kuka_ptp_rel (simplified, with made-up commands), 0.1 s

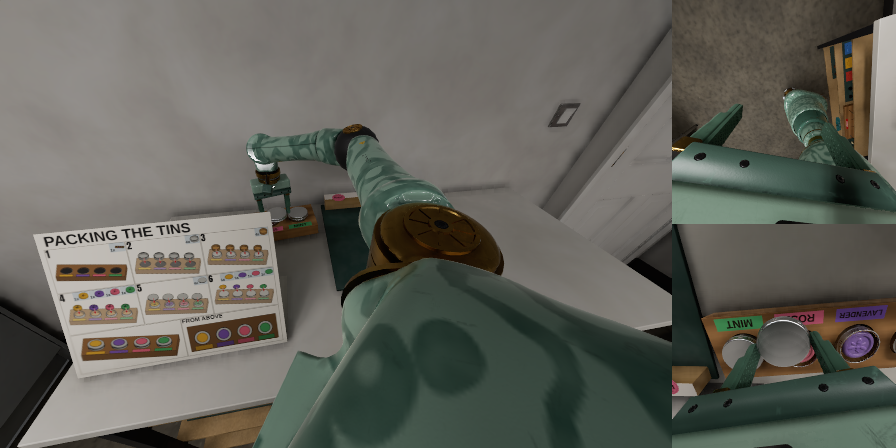R joints 98 68 -107 62 125 -92 -113, 480 -578 99, 1 0 -100, 71 70 1, 70. L joints 163 59 -137 119 157 -109 81, 361 310 329, 0 0 -100, 0 -100 0, 110. Torso joints 369. Base. Head -70 39. Camera 86 -80 537, 27 -73 -63, -94 -34 0

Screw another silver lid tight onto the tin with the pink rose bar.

R: PTP_REL {A1 0.03, A2 0.13, A3 0.00, A4 0.14, A5 -0.03, A6 0.02, A7 0.01}
R: GRIP(60.6)
L: PTP_REL {A1 0.12, A2 0.03, A3 -0.01, A4 0.13, A5 0.05, A6 -0.02, A7 0.11}
SET_base({forward 4.6, left 2.7, turn_left 0.15})
